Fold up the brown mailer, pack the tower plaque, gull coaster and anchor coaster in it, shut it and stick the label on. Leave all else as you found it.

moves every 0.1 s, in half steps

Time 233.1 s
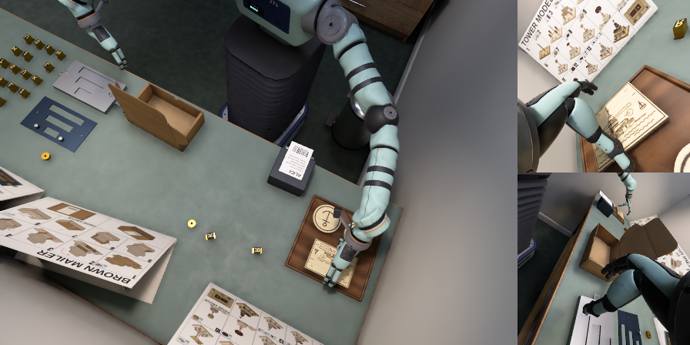C569 R406721428500600500566500425061t512502605i517577606m503576605e406688514 L578741273499600497541503591081t512528592i518395593m503394594e605691366

L502538500t500497502i500504503m500504503
L502528502i500503503m500504504
L500522504t500498501i500504503m500504503
L500510504t500498502
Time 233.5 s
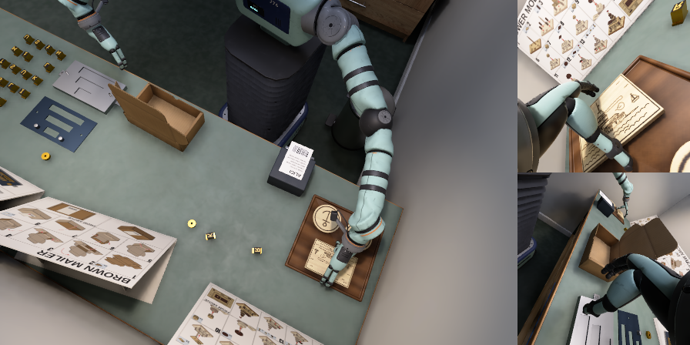C569 R406721428500600500566500425061t512502605i517577606m503576605e406688514 L578748273499600497541503591081t513525594i518398596m503398598e603695366

L500500504t500497502
Lt500497502
Lt500499500i500502501m500502501
Li500500501m500501500
Lt500499501i500501501m500501501
Lt501500501i500499500m500499500
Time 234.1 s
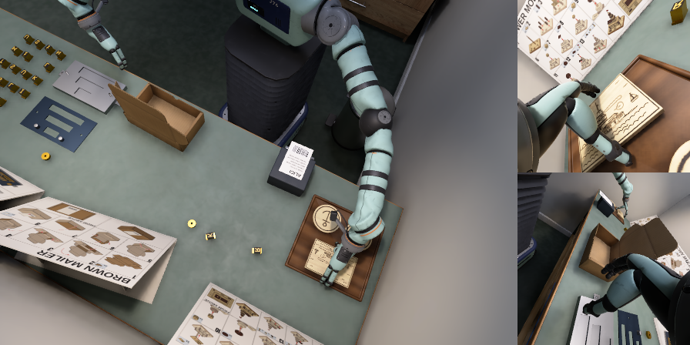C569 R406721428500600500566500425061t512502605i517577606m503576605e406688514 L578748273499600497541503591081t512522596i517400598m503400599e603695366

hold
hold
hold
Lt500495503i500507504m500506504
Lt500488506m500512506
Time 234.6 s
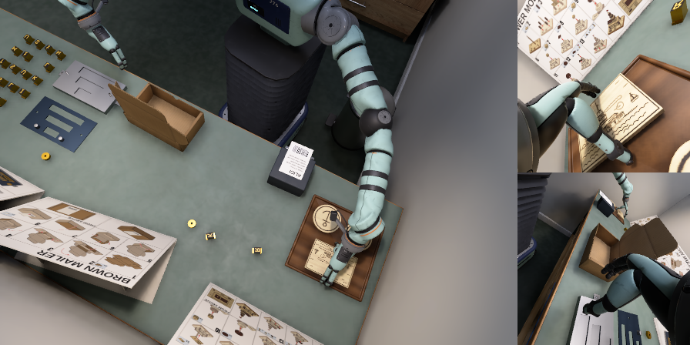C569 R406721428500600500566500425061t512502605i517577606m503576605e406688514 L578748273499600497541503591081t513520598i517402599m503401601e603695366

Li500507504
Li500506504m500506503
Lt500506497m500499500
Lt500493502i500504501m500502500
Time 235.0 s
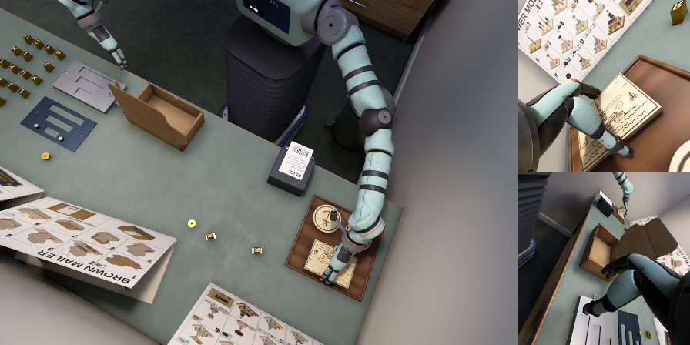C569 R406721428500600500566500425061t512502605i517577606m503576605e406688514 L578748273499600497541503591081t513516601i517407602m503407604e603695366

Lt500486504i500506502m500504500
L502496504t500480505i500509502m500506501
Lt500483504i500510503
Lt500485504
Lm500506501
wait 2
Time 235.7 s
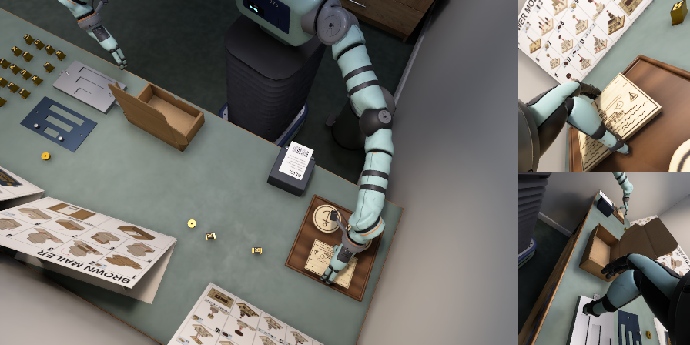C569 R406721428500600500566500425061t512502605i517577606m503576605e406688514 L578748273499600497541503591081t513513602i518408602m503408604e603695366

L500498502
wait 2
Lt500485503i501496498
Li501497498
Li501497498
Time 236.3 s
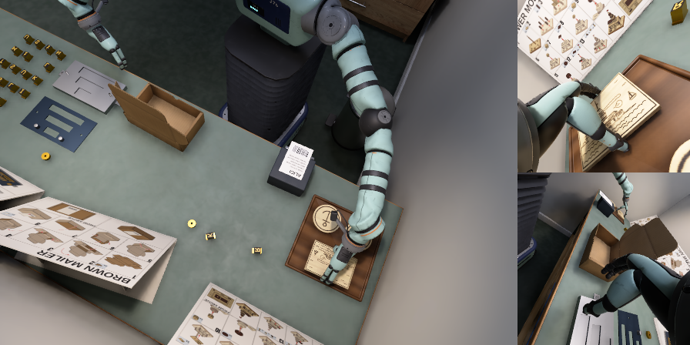C569 R406721428500600500566500425061t512502605i517577606m503576605e406688514 L578748273499600498541503591081t513510603i518404600m503406603e603695366

Lt500489503i501497498m500509502
Li501495497
Lt499491502i501494497m501511502
hold
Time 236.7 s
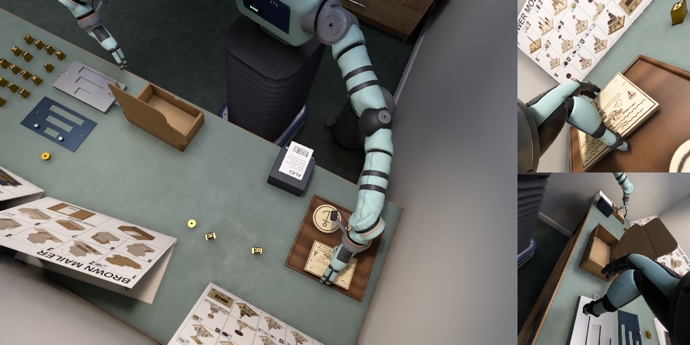C569 R406721428500600500566500425061t512502605i517577606m503576605e406688514 L578748273499600497541503591081t513509603i519398597m503406604e603695366

hold
hold
L500490504
L500480504
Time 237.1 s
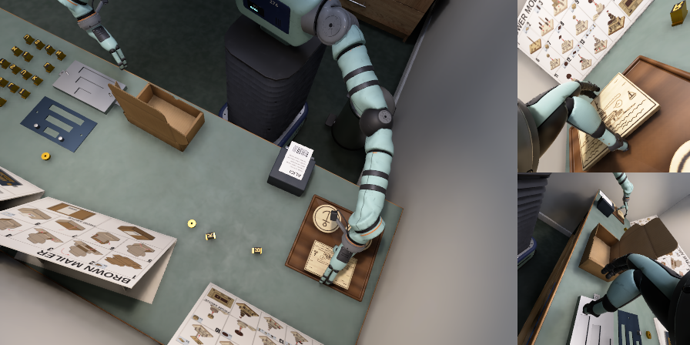C569 R406721428500600500566500425061t512502605i517577606m503576605e406688514 L578747273499600498541503591081t513509603i519397597m503406604e603695366

L502470504
L500464504
L500474504
hold
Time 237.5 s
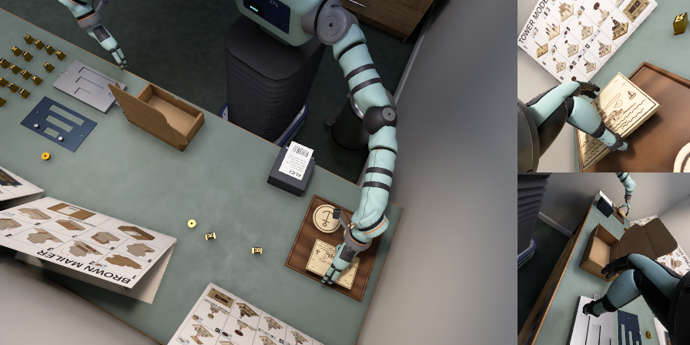C569 R406721428500600500566500425061t512502605i517577606m503576605e406688514 L578742273499600497541503591081t513509603i519397597m503406604e605692366

hold
hold
L500462502e498480496
L498428506e506462498
L489420523
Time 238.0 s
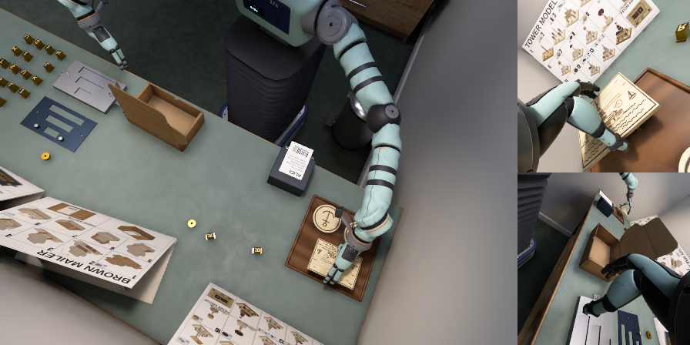C569 R406721428500600500566500425061t512502605i517577606m503576605e406687514 L578734273499600497541503591081t513509603i519397597m503406604e606688366

L476430539500502502500
L459454560
L444478579502502500500
L439492589502502500500
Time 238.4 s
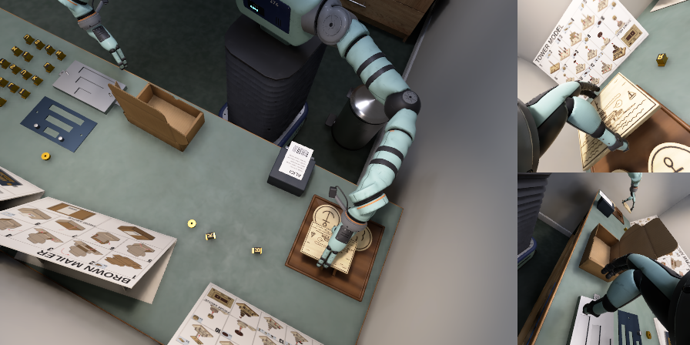C569 R406721428500600500566500425061t512502605i517577606m503576605e406688514 L569724285499600497542503591081t513509603i519397597m503406604e616679372

L437496591
L437496589502504502500
L437498589
L437498589
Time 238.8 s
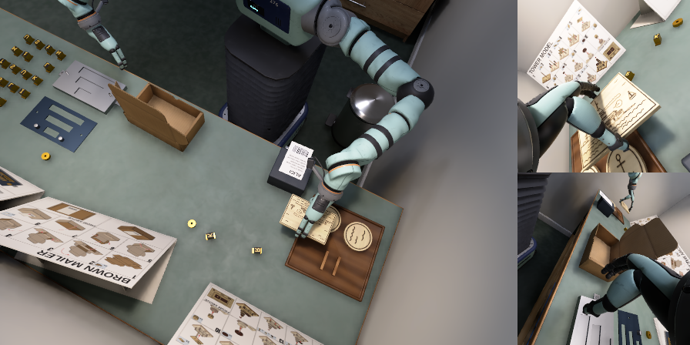C569 R406721428500600500566500425061t512502605i517577606m503576605e406688514 L555724305499600497544503590081t513509603i519397597m503406604e622674376

L437498589502502500500
L437498589502504500500
L435498590
L436496587500504502500
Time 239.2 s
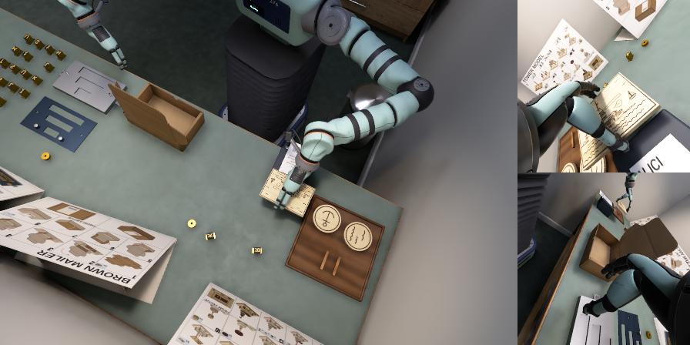C569 R406721428500600500566500425061t512502605i517577606m503576605e406688514 L540725324499600497545503589081t513509603i520397597m503406604e621674375

L436496587
L439498589502502500500
L438498587502502500500e448524469
L436496587
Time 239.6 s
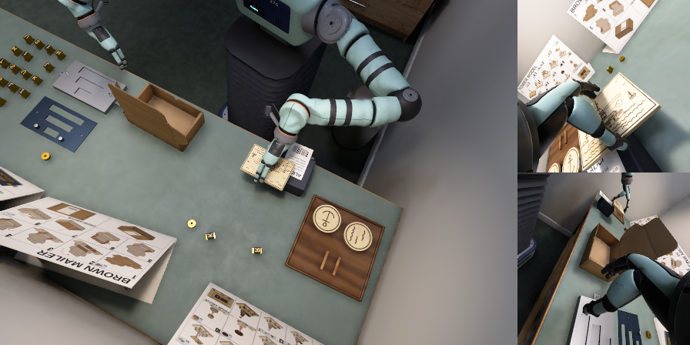C569 R406721428500600500566500425061t512502605i517577606m503576605e406688514 L526725343498600497546503589081t513509603i520397597m503406604e613678369

L436496587500504500500
L436498585
L434498584502502500500
L428498578502502500500
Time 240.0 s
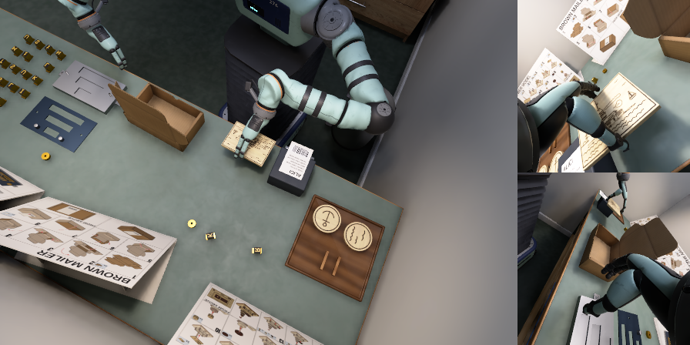C569 R406721428500600500566500425061t512502605i517577606m503576605e406688514 L513725360498600497548503588081t513509603i520397597m503406604e595684362

L422502570
L415504565
L413502559
L411502557
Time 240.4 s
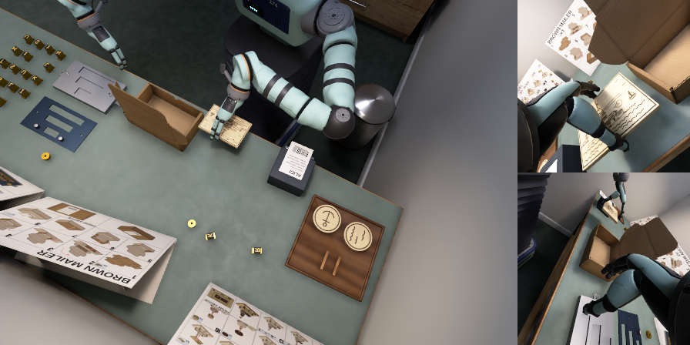C569 R406721428500600500566500425061t512502605i517577606m503576605e406688514 L492726377499600498548503588081t513509603i520397597m503406604e569686360

L411504555
L413504555e397512531
L413502553e402514539
L412504549
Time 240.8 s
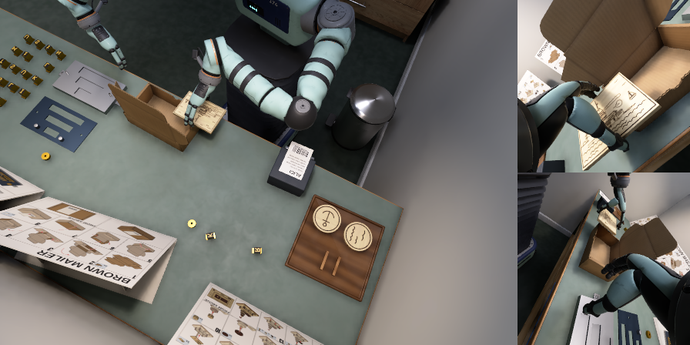C569 R406721429500600500566500425061t512502605i517577606m503576605e406687514 L471728389499600497548502588081t513509603i520397597m503406604e544687367

L416506540
L423508520
L432510498
L439510481
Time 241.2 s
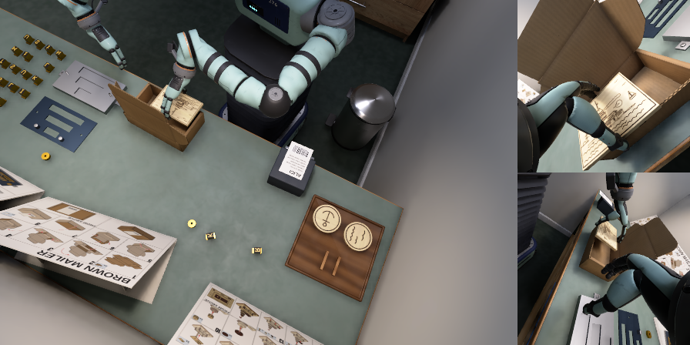C569 R406721429500600500566500425061t512502605i517577606m503576605e406688514 L453730394500600498548502588081t513509603i520397597m503406604e529689376

L449510477
L473506483
hold
L504498496
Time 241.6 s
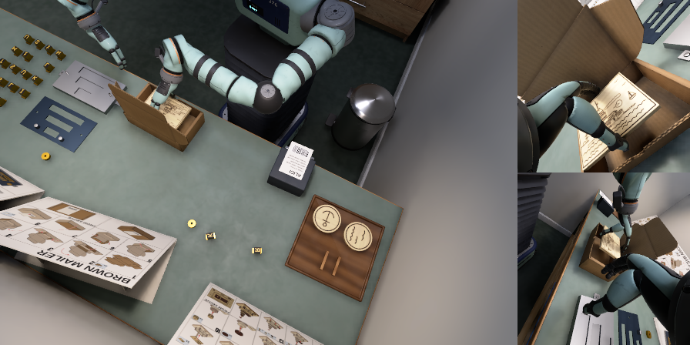C569 R406721429500600500566500425061t512502605i517577606m503576605e406688514 L446732390499600498548502587081t513509603i520397597m503406604e526691379

hold
L502500500
L500522498
L498544496
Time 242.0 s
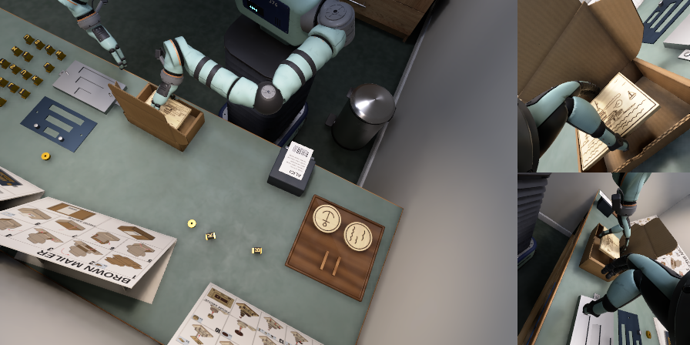C569 R406721429500600500566500425061t512502605i517577606m503576605e406688514 L445735390499600498548503587081t513509603i520397597m503406604e526693380

L496552496500500502500
L498552496
L500542498
L502532500
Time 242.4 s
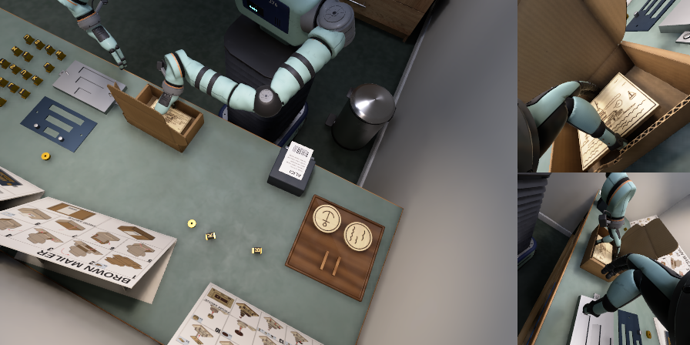C569 R406721429500600500566500425061t512502605i517577606m503576605e406688514 L444746389498600498548503587081t513509603i520397597m503406604e526699381

L504522500
L504514502
L502506502
Li499505503
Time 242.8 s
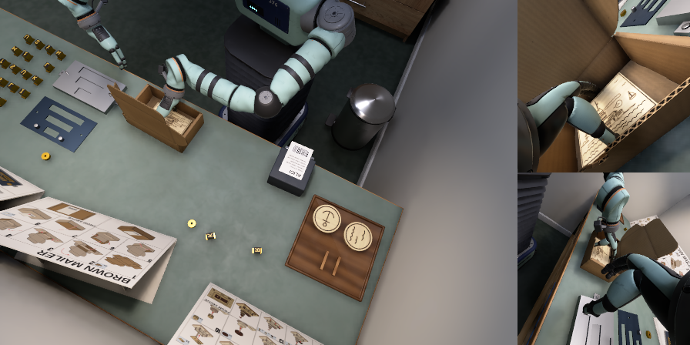C569 R406721429500600500566500425061t512502605i517577606m503576605e406688514 L444750389498600498548503587081t513510603i520397597m503406604e526701382

hold
hold
Lt500495501i500499500m500505501
Lt501500500i501496498m500500501
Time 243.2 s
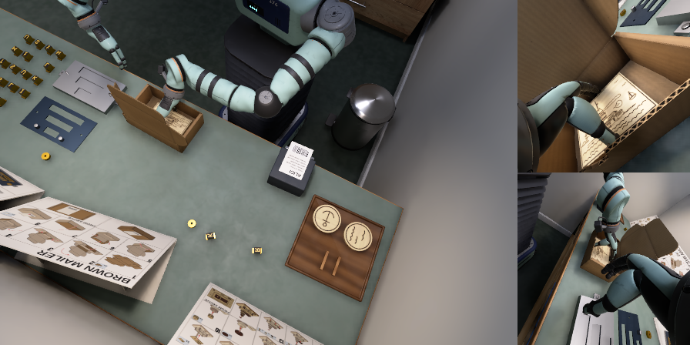C569 R406721429500600500566500425061t512502605i517577606m503576605e406688514 L444750389498600498548502587081t512510603i519401599m503406604e526702382

Lt500501499i501496497m500499499
Li500498498
L504496502i500501500
L504492502i500502501
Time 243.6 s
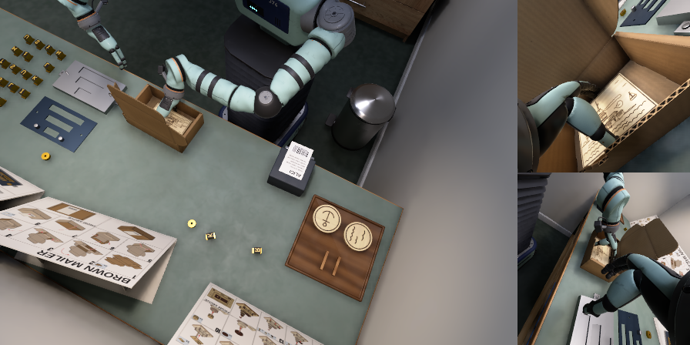C569 R406721429500600500566500425061t512502605i517577606m503576605e406688514 L444750389498600498548502587081t513511602i519398597m503404603e526702382

L504486502
L504478502i500501501
L502478502
L502486500t500503499i499502501m500498499
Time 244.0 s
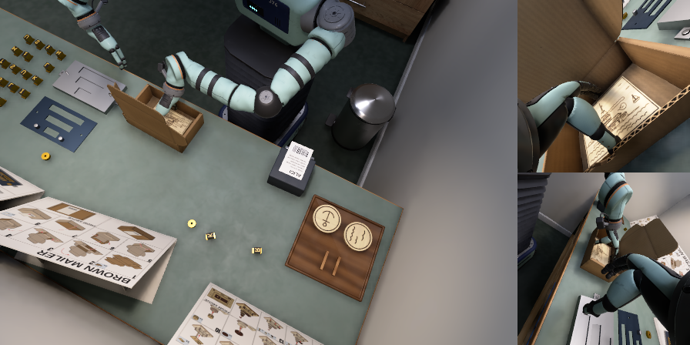C569 R406721429500600500566500425061t512502605i517577606m503576605e406688514 L444747389498600498548503587081t512511602i519400598m503405603e526700382

Lt500504499i499503502m500499499
Lt500505498i499504502
hold
hold
Lt500502499
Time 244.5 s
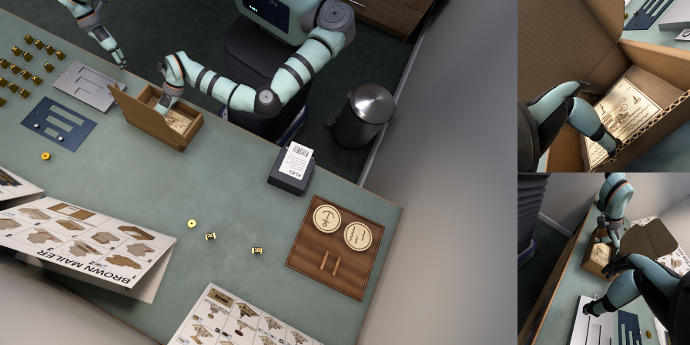C569 R406721429500600500566500425061t512502605i517577606m503576605e406688514 L444747389498600498548503587081t513515600i518404600m503404602e526700382

L506498500
L506498498
Lt500502500
Lt500501500
hold
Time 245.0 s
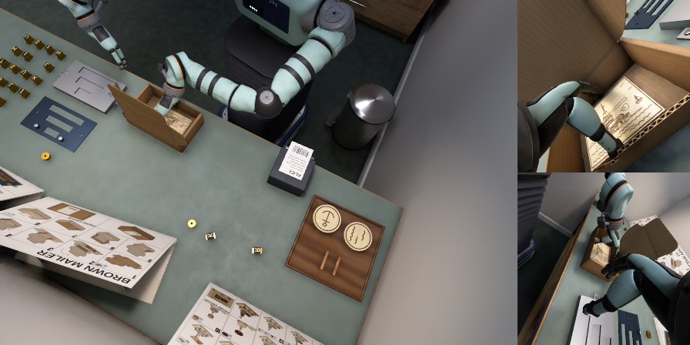C569 R406721429500600500566500425061t512502605i517577606m503576605e406688514 L445747389498600498548503587081t513517600i518404600m503404602e526700381

L502494502t500498501i500504502m500503502
L504478502t500494503i500506503m500505503
L506460502t500495503m500505503
L510438505i500502501m500501500
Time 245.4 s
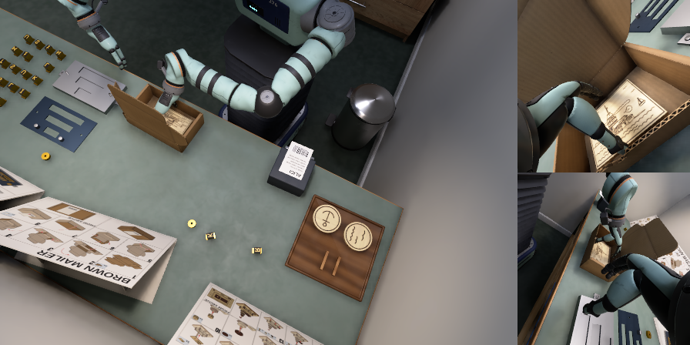C569 R406721429500600500566500425061t512502605i517577606m503576605e406688514 L445743389498600498548503587081t512513602i518409603m503408604e527698380

L521424511498498498500t500490503i499506503m500505501
L549432521t500498501i500501501m500502501
L578452530t500492502i500503501m500503501e534466466
L595468509t500484503i500509502m500506501
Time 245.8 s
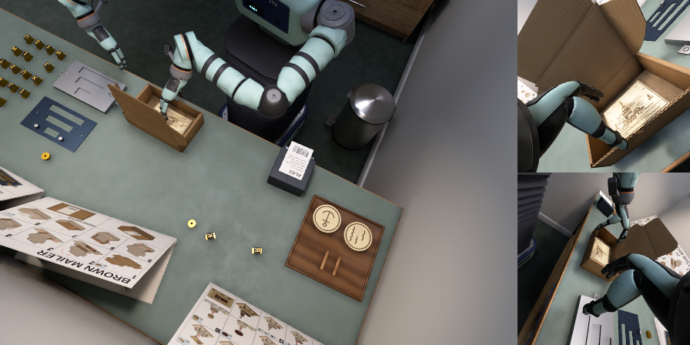C569 R406721429500600500566499425061t512502605i517577606m503576605e406687514 L455729393498600497548504588081t513508604i518412604m503411605e531690375

L599480481t500503499i500499500m500499500
L598488461502500498500m500498500
L596492451m500497500
L593494449e596504465
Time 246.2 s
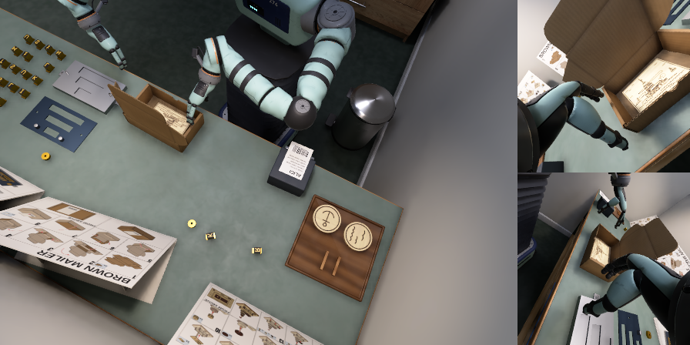C569 R406721428500600500566499425061t512502605i517577606m503576605e406688514 L476726386497600497548504588081t513509604i518411604m503410605e549687365

L593494449e601506473
L593494447e607504480
L593494447500498498500e612500488
L593494445e614498498
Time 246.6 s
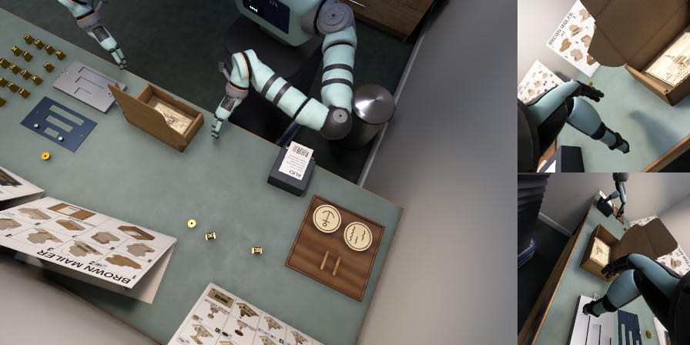C569 R406721429500600499566499425061t512502605i517577606m503576605e406688514 L496725375498600497548504588081t512510603i518412604m503411605e574687360

L591496441500496498500
L589498437500494498500
L585498437500494498500
L585498437500494500500
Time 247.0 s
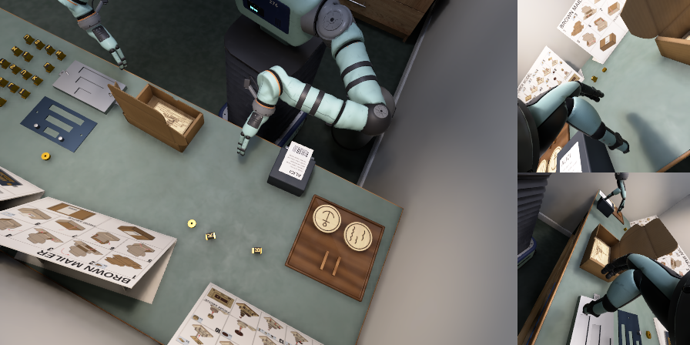C569 R406721428500600500566499425061t512502605i517577606m503576605e406688514 L515725361498600497545503589081t512510603i518412604m503411605e599684363

L585498437500494500500
L585498437500494500500
L583498438500494500500
L583496436498492500500
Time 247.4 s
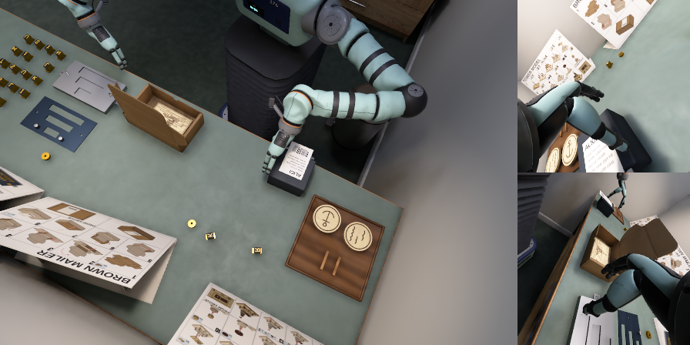C569 R406721428500600500566500425061t512502605i517577606m503576605e406688514 L534725347498600497541503591081t512510603i518412604m503411605e619674374

L583496436498492500500
L583498438500494500500
L583498438500494500500
L583498438500492500500
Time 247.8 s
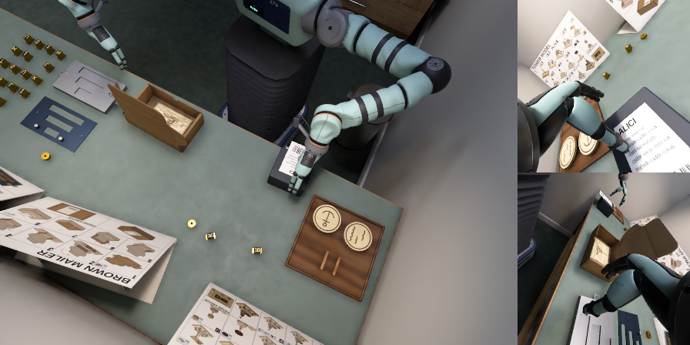C569 R406721428500600500566500425061t512502605i517577606m503576605e406688514 L553725332498600497536503593081t512510603i518412604m503411605e628662384

L583498440500492500500
L583498438500494500500
L585498437500494500500
L583496438498494498500
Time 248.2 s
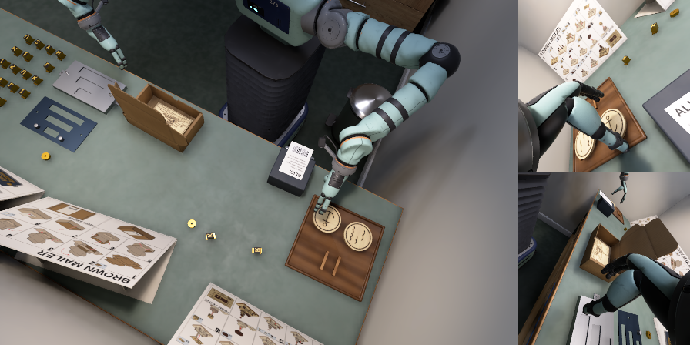C569 R406721428500600500566500425061t512502605i517577606m503576605e406688514 L571726318498600498532503595081t512510603i518412604m503411605e630656389

L583498440498494498500
L583498440498494500500
L583498438500492500500
L581500440500492498500
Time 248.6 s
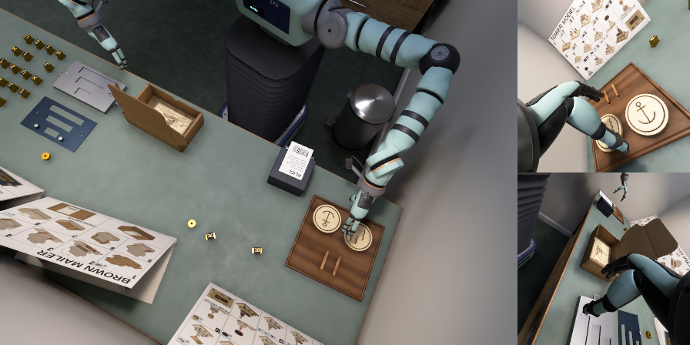C569 R406721428500600500566500425061t512502605i517577606m503576605e406688514 L590726303498600497527503596081t512510603i518412604m503411605e630657388

L573510446498494498500
L550534463
L525552483
L510536495
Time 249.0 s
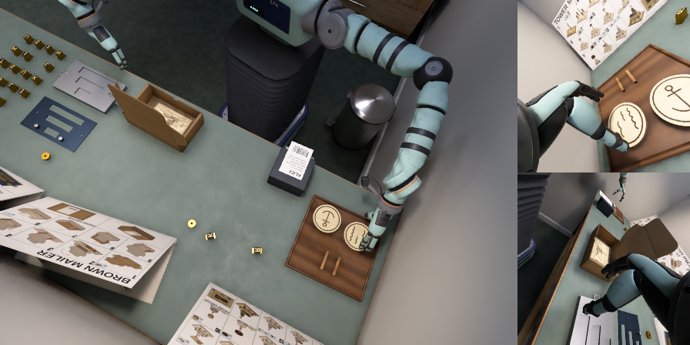C569 R406721428500600500566500425061t512502605i517577606m503576605e406688514 L601733294499600497524503597081t512510603i518412604m503411605e629665384

hold
hold
hold
hold
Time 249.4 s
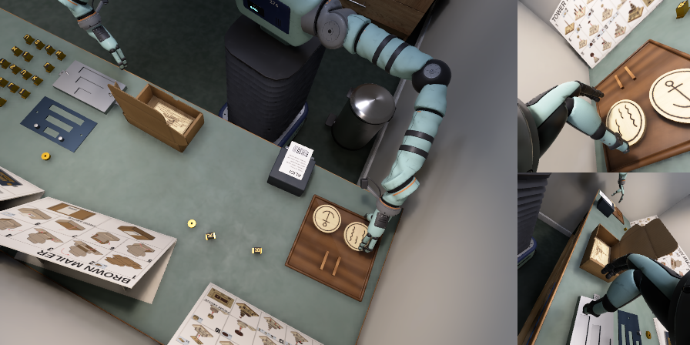C569 R406721428500600500566500425061t512502605i517577606m503576605e406688514 L602734294499600497524503597081t512510603i518412604m503411605e629666384

hold
L498498502
hold
L498496504
hold
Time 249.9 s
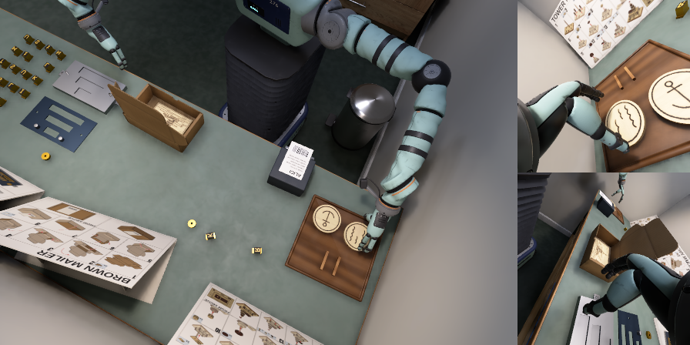C569 R406721428500600500566500425061t512502605i517577606m503576605e406688514 L601735294499600497524503597081t512510603i518412604m503411605e629666384

hold
L500522500
L500546498502498500500t500506497i500494497m500494497
L500546498t500509496i500490495m500491495
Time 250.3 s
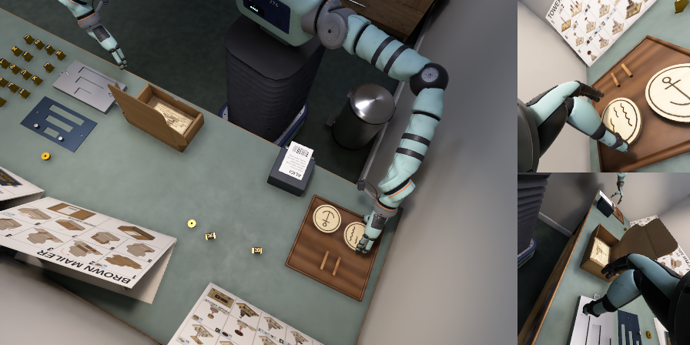C569 R406721429500600500566500425061t512502605i517577606m503576605e406688514 L601740294499600498524503597081t513511603i518411604m503410605e629669382

L500536498t500508496i500492495
L502528500i500494496m500496497
L500522504i500496497
L500510504i500496497
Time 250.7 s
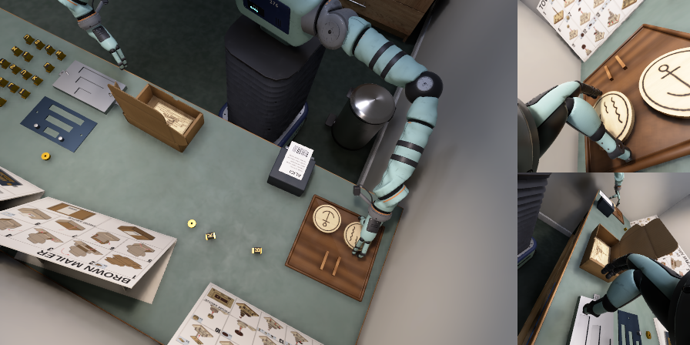C569 R406721428500600500566500425061t512502605i517577606m503576605e406688514 L601748293499600498523502597081t513519599i518406602m503402600e628674381

Li500497497
Li500497497
Li500497497
Lt500496502i500503502m500502502
Lt500490505i500508503m500508505
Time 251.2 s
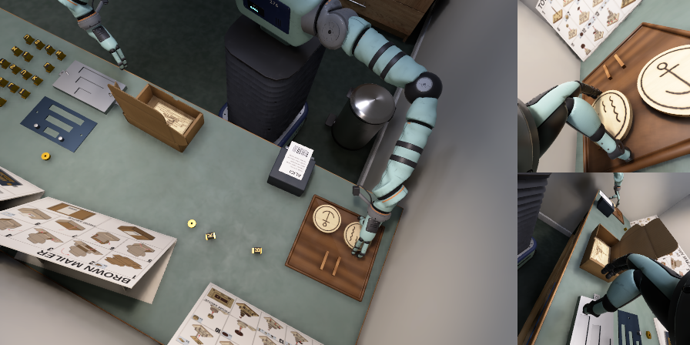C569 R406721428500600500566500425061t512502605i517577606m503576605e406688514 L601748293499600498523502597081t513518600i517407603m503403601e628674381

Lt500489505m500512505
Lt500496501i500506502m500501500
Lt500492502i500509503m500500499
L500498502t500487502i500513503m500500499
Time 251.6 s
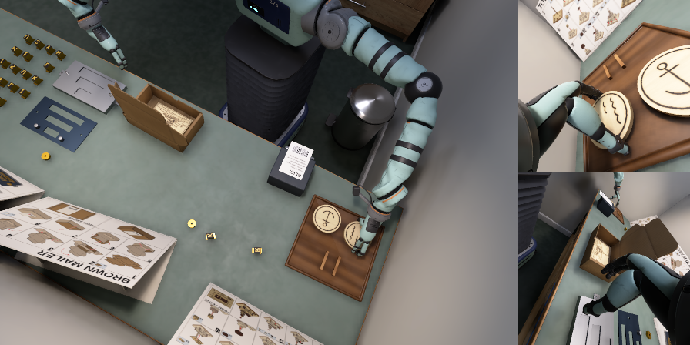C569 R406721428500600500566500425061t512502605i517577606m503576605e406688514 L601748293499600498523503597081t512512602i518412605m503408603e628674381

Lt500486503
Lt501486503i500513503m500503501
Li499513503
hold
Lm500501500
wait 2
Lt500499500i501495498
